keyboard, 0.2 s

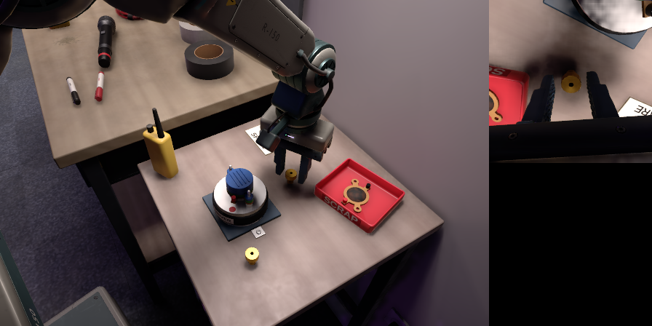R 74 480 431, 0 100 0, -86 0 51, 34. Base. Camera 511, -2 73 69, 100 2 0

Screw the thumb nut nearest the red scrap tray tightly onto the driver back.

> x34
